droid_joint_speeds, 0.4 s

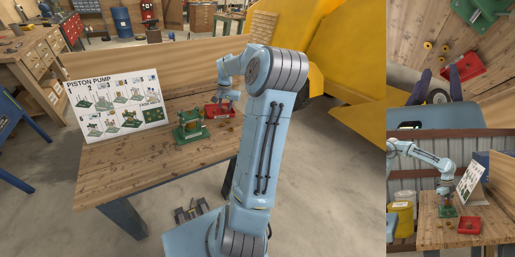R joints 38 27 20 90 -32 77 6, 537 -213 143, 0 0 -100, 68 74 0, 38. Torso joints 381. Base. Camera 16 153 573, 67 -28 -69, -38 -92 0

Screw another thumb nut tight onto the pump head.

[0.04, 0.23, 0.02, 0.23, 0.03, -0.52, -0.20, 0.47, 0.000, 0.000, 0.000, 0.000]
